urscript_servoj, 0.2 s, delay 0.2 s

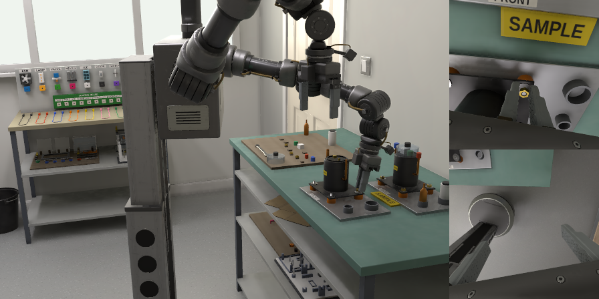R joints -29 139 49 131 -65 35 142, 389 -301 392, 0 0 -100, 50 -87 0, 110. L joints 81 -10 -116 34 -75 23 147, 587 50 51, -17 -3 -98, 18 -98 0, 16. Torso joints 835. Base. Camera 199 -1598 666, -4 96 -28, 100 3 -3
servoj([-0.4992, 2.4269, 0.8566, 2.2870, -1.1354, 0.6168, 2.4732]) # right
rq_move(0) # right
servoj([1.4224, -0.1797, -2.0215, 0.5874, -1.3062, 0.4075, 2.5646]) # left
rq_move(218) # left
set_torso([0.835])
set_base([0.000, 0.000, 0.0000])

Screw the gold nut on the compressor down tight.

servoj([-0.4997, 2.4279, 0.8577, 2.2894, -1.1342, 0.6155, 2.4770]) # right
servoj([1.4642, -0.2712, -2.2893, 0.6079, -1.2124, 0.5771, 2.1311]) # left
rq_move(233) # left
set_base([0.000, 0.000, 0.0002])
